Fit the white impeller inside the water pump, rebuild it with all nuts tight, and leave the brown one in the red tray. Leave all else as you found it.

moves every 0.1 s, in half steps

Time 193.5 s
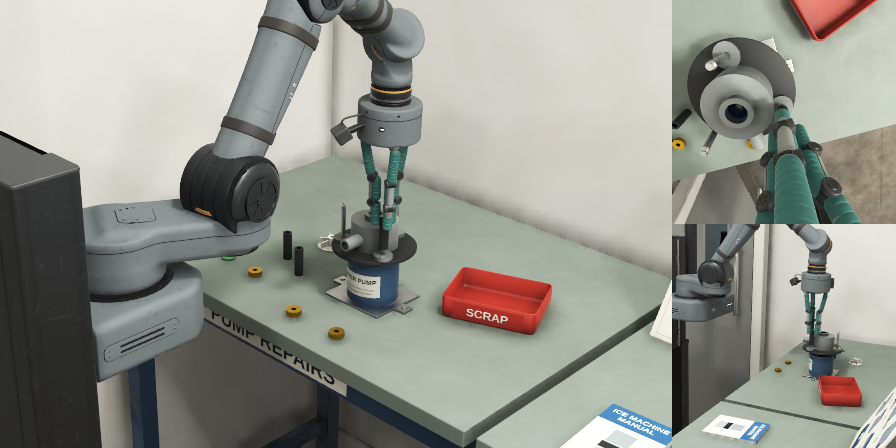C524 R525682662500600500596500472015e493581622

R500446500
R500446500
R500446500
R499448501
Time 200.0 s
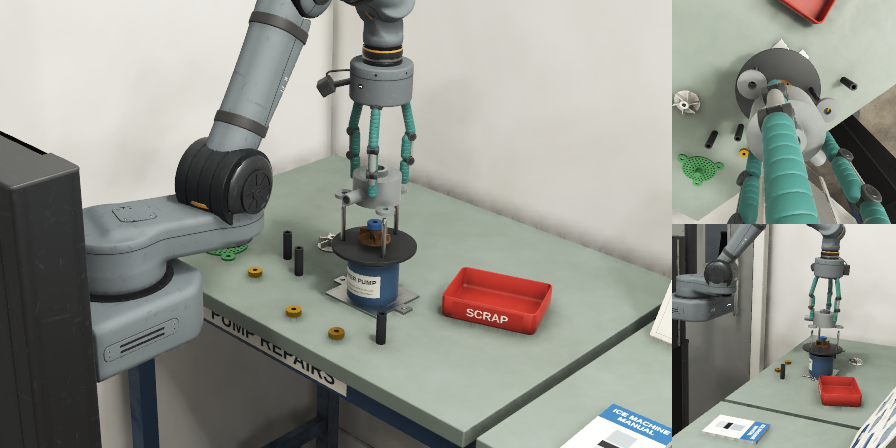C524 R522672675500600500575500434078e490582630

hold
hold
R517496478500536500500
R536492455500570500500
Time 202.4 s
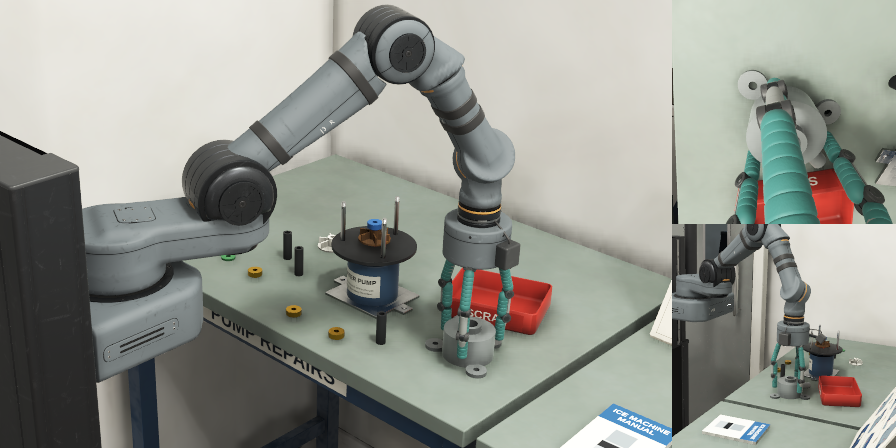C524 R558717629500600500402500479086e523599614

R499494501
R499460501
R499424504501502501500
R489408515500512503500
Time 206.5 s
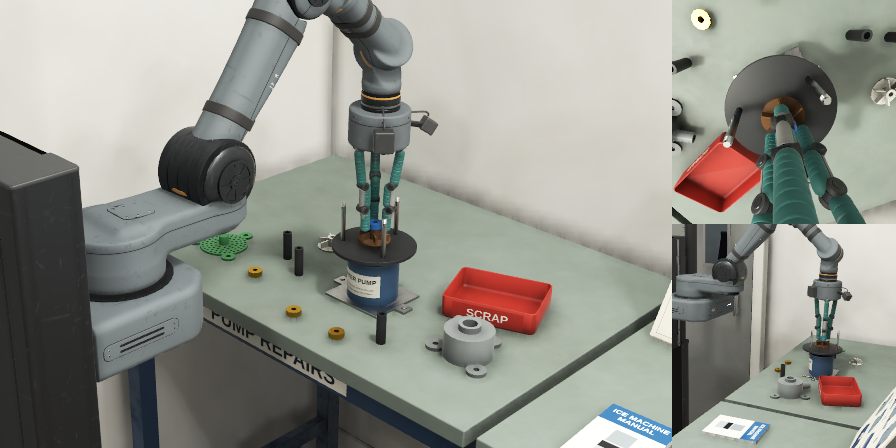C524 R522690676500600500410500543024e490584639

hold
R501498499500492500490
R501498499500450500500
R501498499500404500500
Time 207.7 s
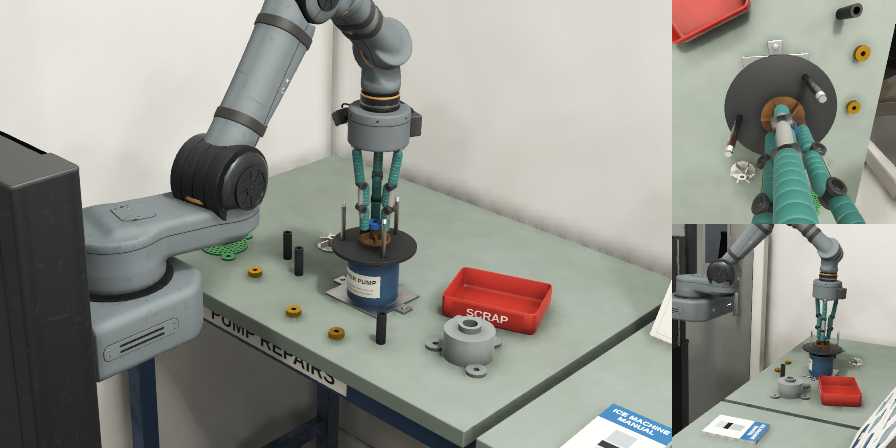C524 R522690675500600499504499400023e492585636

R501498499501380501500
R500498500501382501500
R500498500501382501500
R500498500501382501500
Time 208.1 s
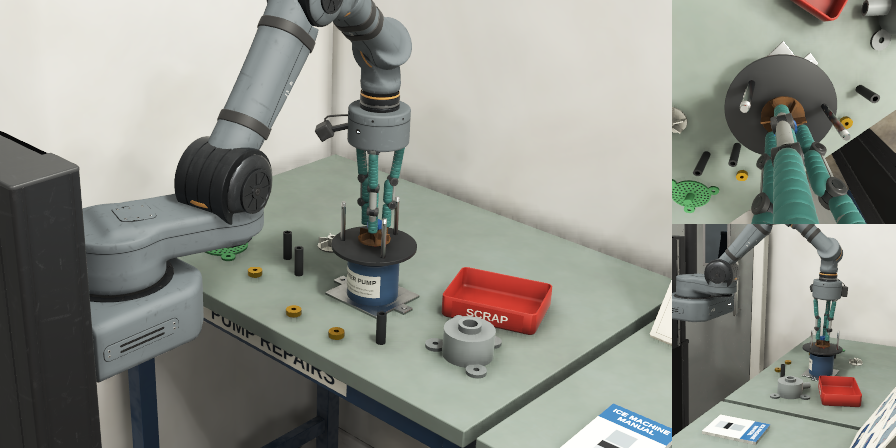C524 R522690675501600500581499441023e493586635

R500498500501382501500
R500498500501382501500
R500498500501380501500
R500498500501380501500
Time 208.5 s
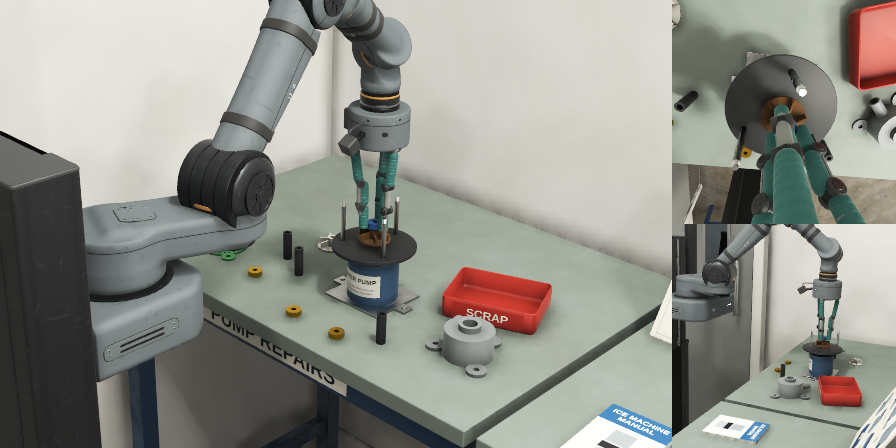C524 R522690676501600500596499527023e494586634

R500498500501382501500
R500498500500382503500
R499498499500380503500
R499498499501382501500
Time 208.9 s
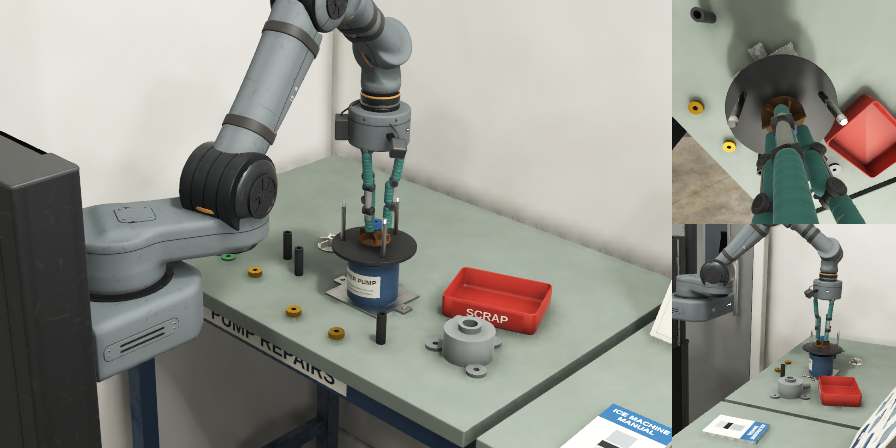C524 R522690676501600500540500592023e494587633

R499498499501382501500
R499498499501388501500
R499498499501430501500
R499500499501474501500
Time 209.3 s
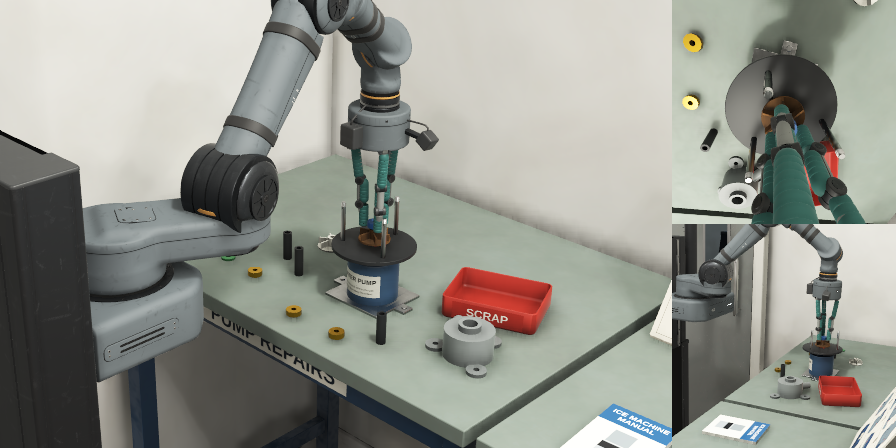C524 R522690676501600500477500597023e495588632

hold
hold
R499500499499502501511
R499500499499510501500
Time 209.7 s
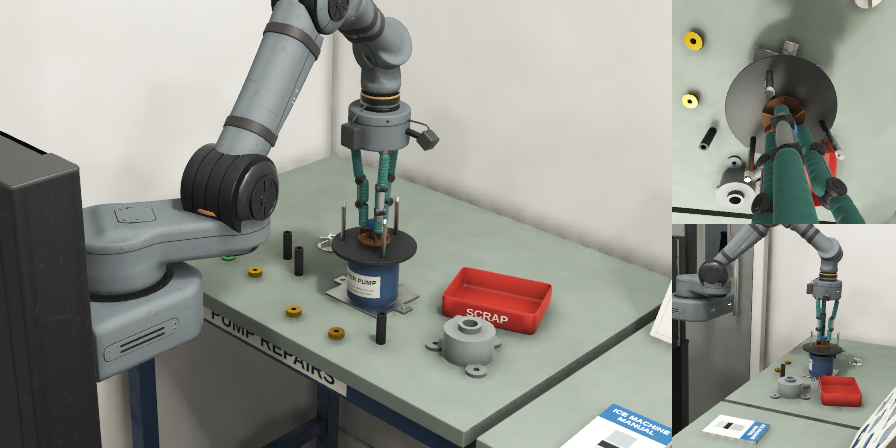C524 R522690676500600500477500597025e495588632

R499500499499550501500
R503500500500594500500
R501500501500616500500e500500497
R500500500500620500500
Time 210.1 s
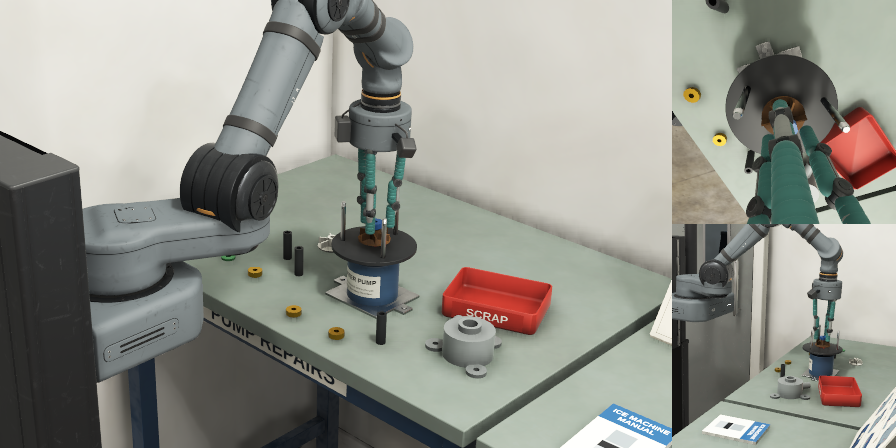C524 R522690676500600500545500589035e495588632

R500498500500618500500
R500498500499618499500
R500500500497618500500
R499500501499620501500
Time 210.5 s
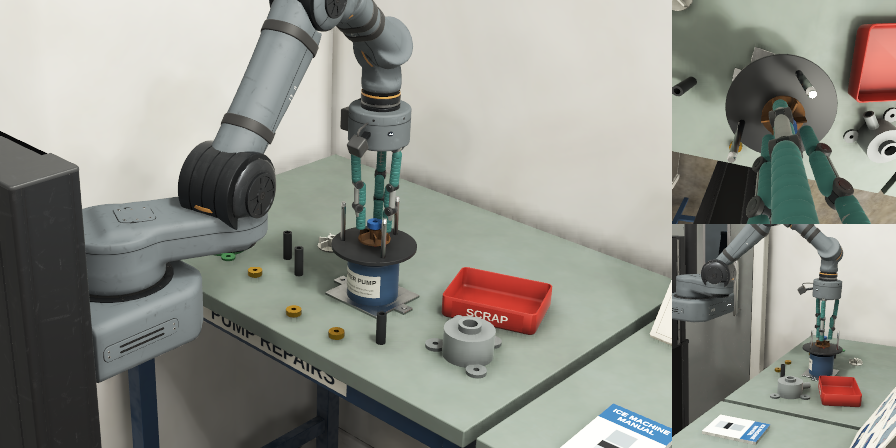C524 R522690676500600500598500520035e494587633

R500500500500618500500
R500500500499618499500
R500500500499618499500
R500500500500620500500
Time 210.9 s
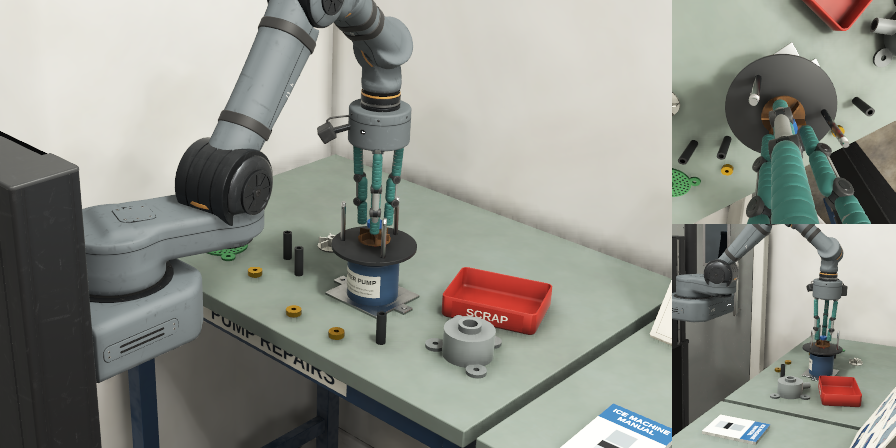C524 R522690676500600500577500436035e493586634

R500500500500618500500
R500500500499618499500
R500500500499618499500
R500500500500618500500e500498500
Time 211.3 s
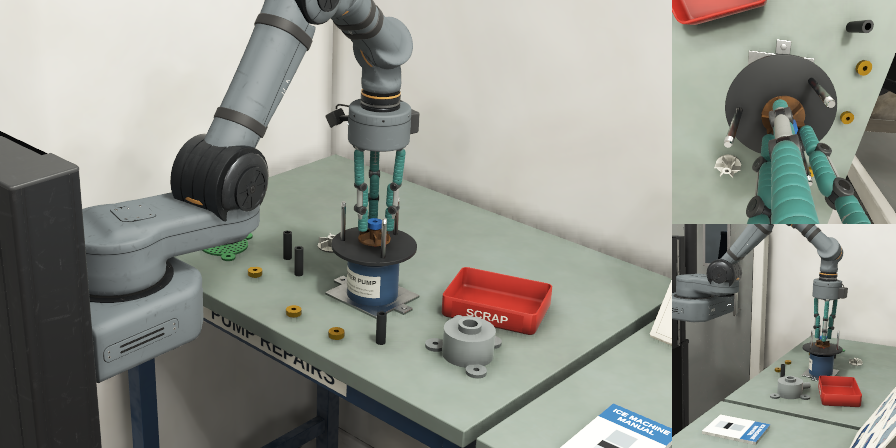C524 R522690676500600500498500400035e492585636

R500500500500620500500
R501500499500620500500
R499500501497618500500
R499500501497618500500
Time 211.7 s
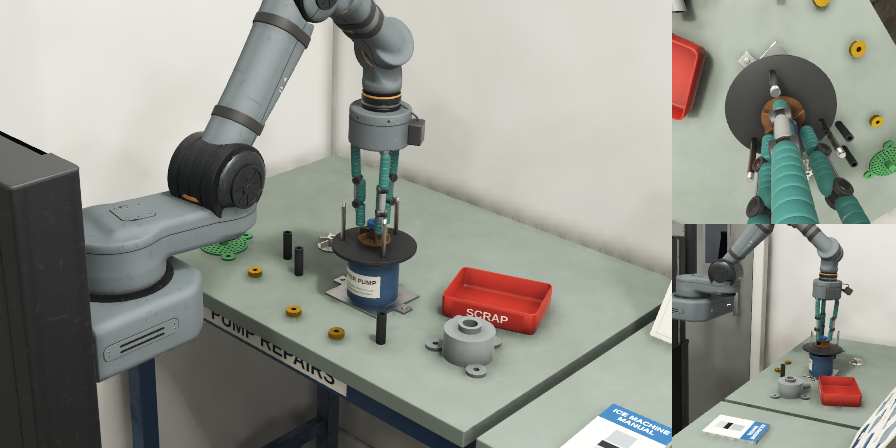C524 R522690676499600500421499439035e492585637

R500500500499620499500
R501500499499620499500
R500500500500618500500
R499500501500610500482
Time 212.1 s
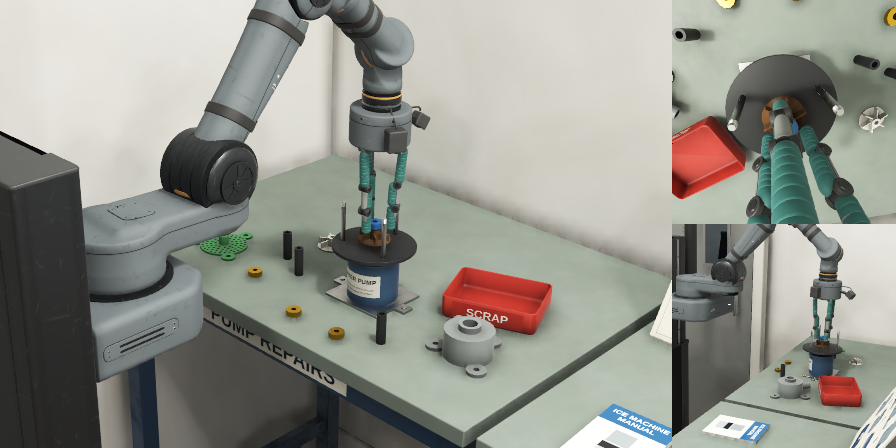C524 R522690675500600501403499524035e490584638

R499500501499566499500
R500500500499516499500
R501500499500454500500
R500500500500404500500
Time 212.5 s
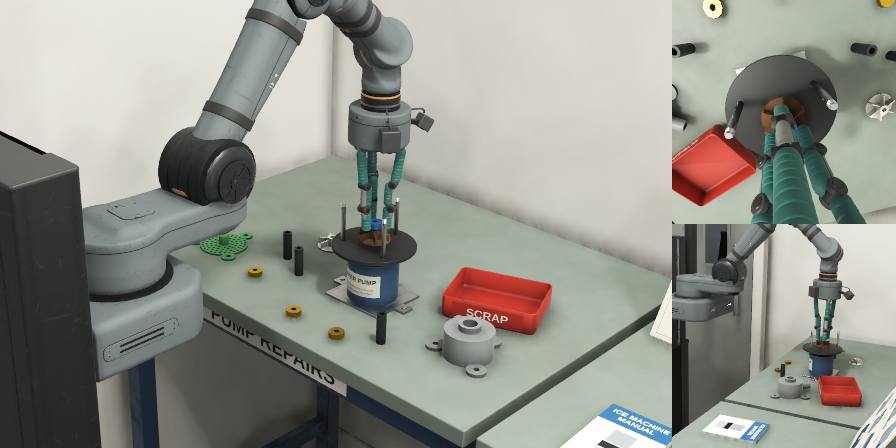C524 R522690676500600500402500519024e490584639

R500500500500384500500
R500500500501382501500
R501500501501380501490
R500500500501380501500
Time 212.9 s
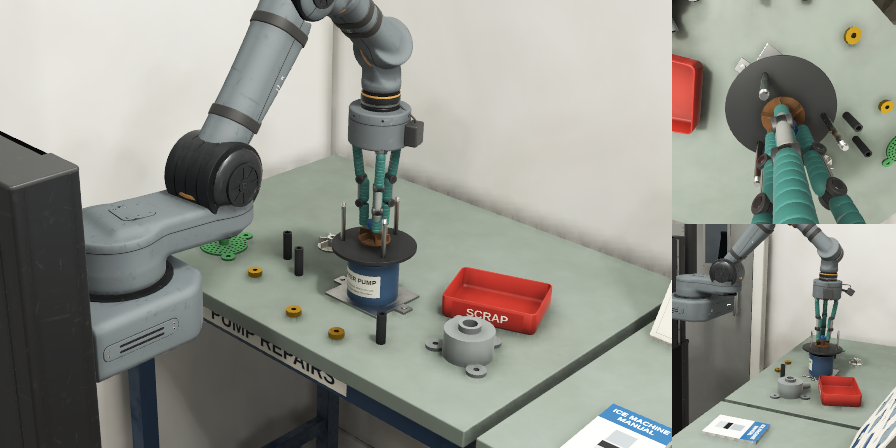C524 R522690675500600499424500435024e491585638

R500500500501382501500
R500500500501380501500
R500500500501380501500
R500500500503382503500
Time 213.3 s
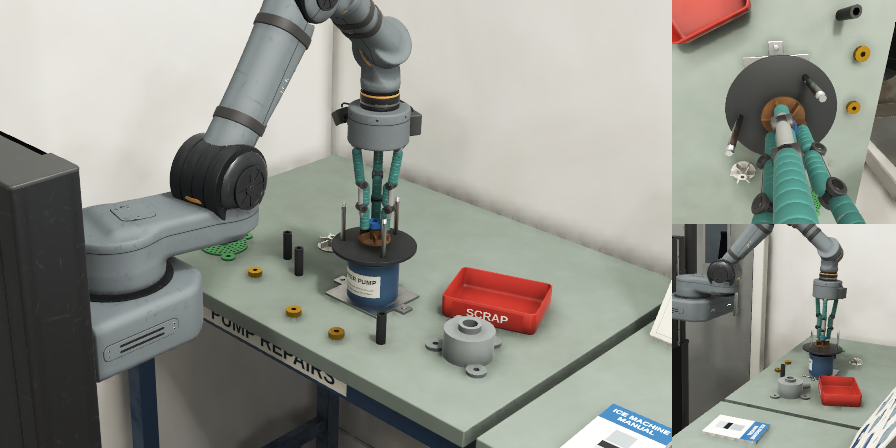C524 R522690675501600499504499400023e492585636

R500500500503380503500
R500500500501382501500
R500500500501380501500
R500500500501382501500
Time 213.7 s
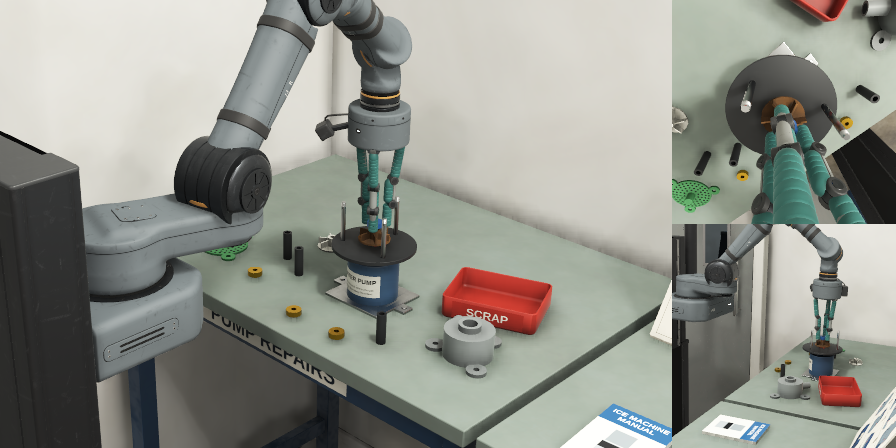C524 R522690676501600500581499441023e493586635

R499500499501380501500e511508488
R499500499501382501500
R499500499500382503500
R499500499500382503500
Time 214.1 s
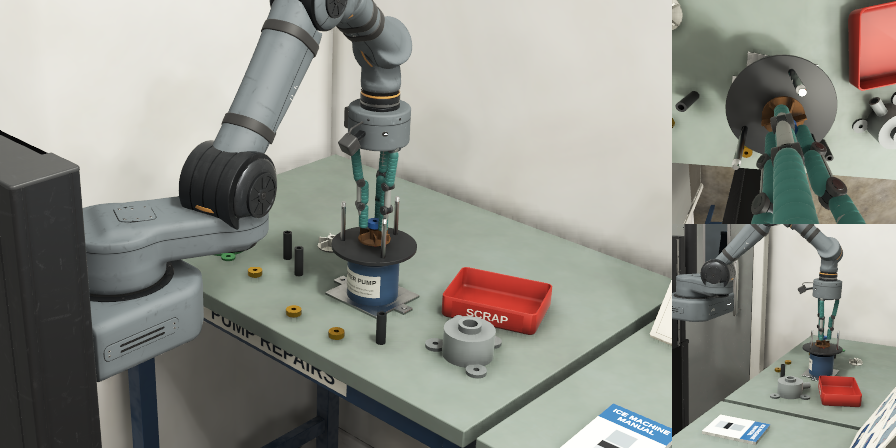C524 R522690676500600500596500527023e494587633

R499500499501380501500
R499500499501382501500
R500500497501382501500
R500500497501380501500
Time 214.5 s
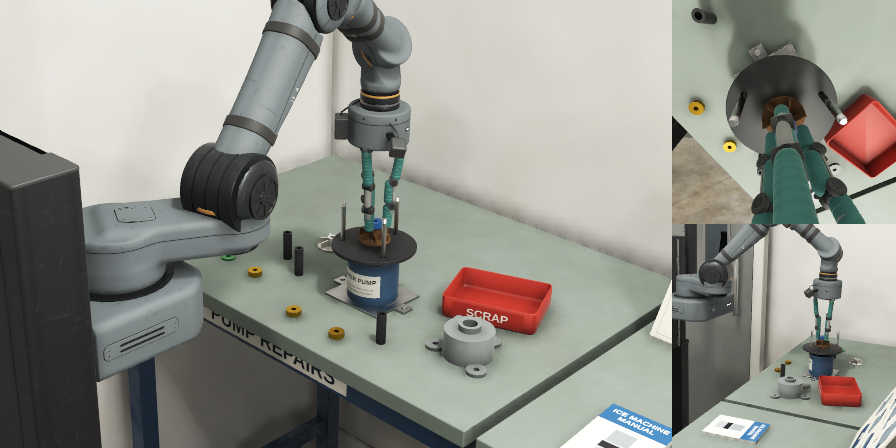C524 R522690676500600500540500592023e495587632

R501500499501380501500
R501500499501390501500
R501500499501430501500
hold
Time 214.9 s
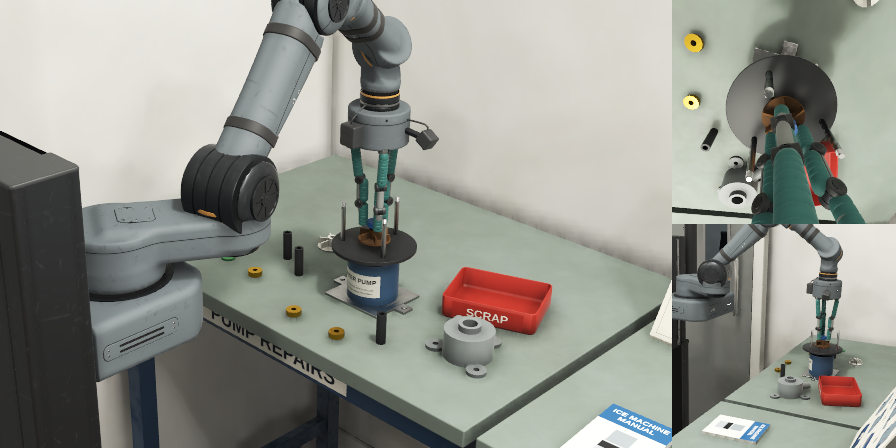C524 R522690676500600500476500597023e495588632

hold
hold
R501500499500500500511
R501500499500508500500
R501500499499550501500
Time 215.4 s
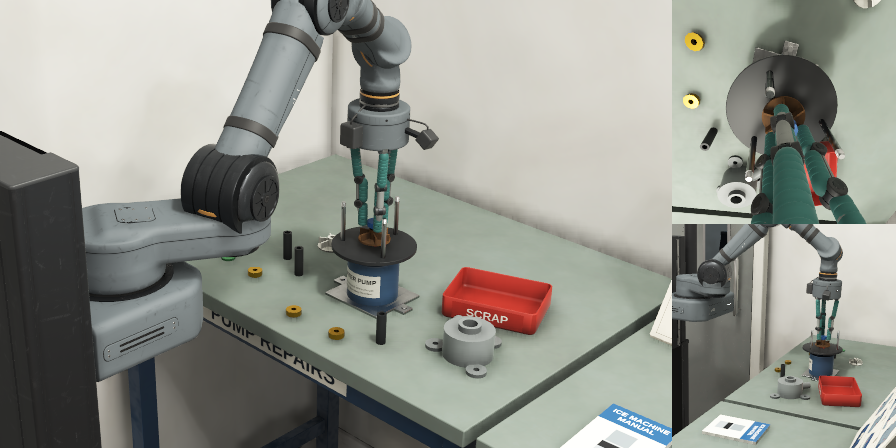C524 R522690676501600500478500598028e495588632

R500500500499596501500
R499500501500616500500
R499500501500618500500
R499498501500620500500
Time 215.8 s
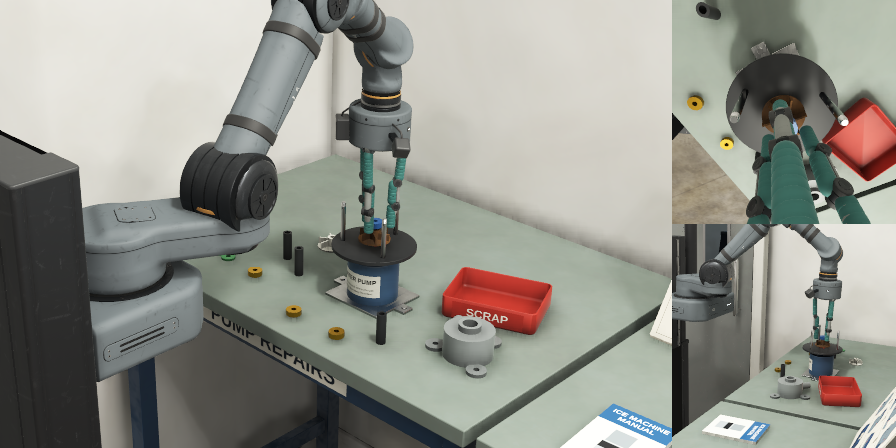C524 R522690676500600500555500584035e495587632

R500500500499618499500
R500500500499618499500
R500500500500618500500
R500500500500618500500
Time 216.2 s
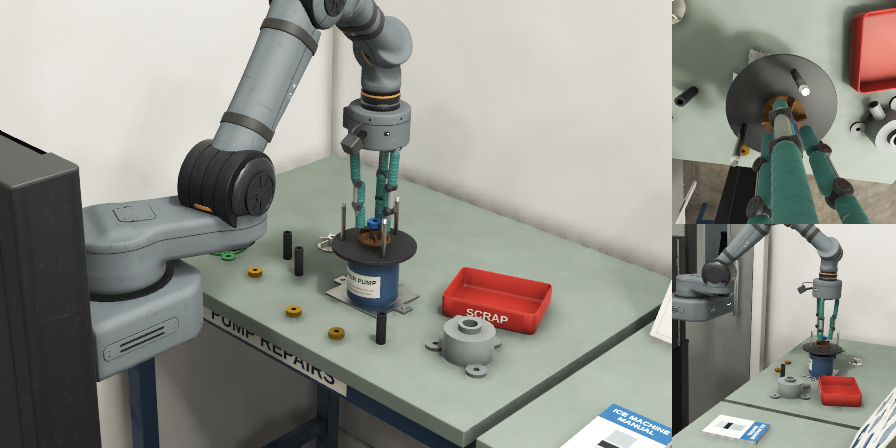C524 R522690676500600500600500509035e494586633

R500500500499618501500
R500500500499618501500e500500500
R500500500499620499500
R500500500499618499500
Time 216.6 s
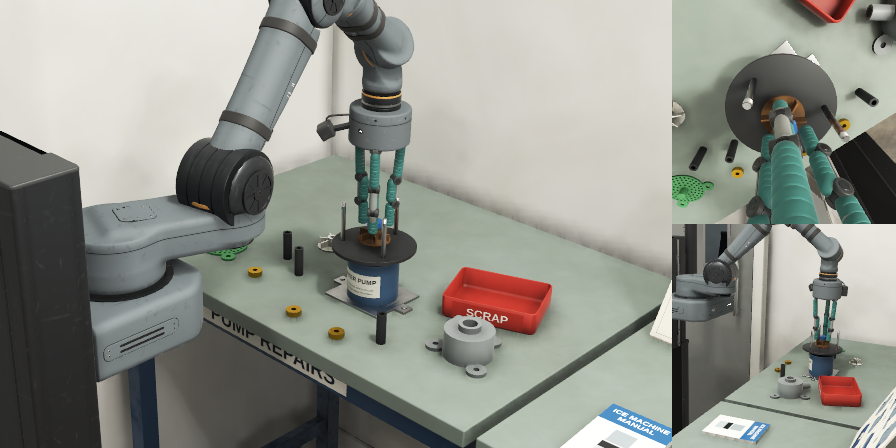C524 R522690675500600500569500428035e494586634

R500500500499618499500
R500500500500620500500
R500500500500620500500
R500500500499618499500
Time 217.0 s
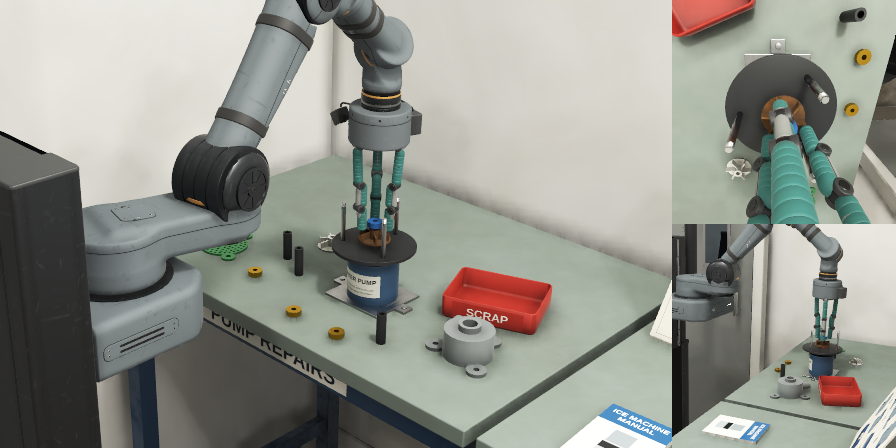C524 R522690675500600500487500401035e492585635

R500500500499618499500
R501500501499618499500
R500498500500618500500
R500500500500618500500
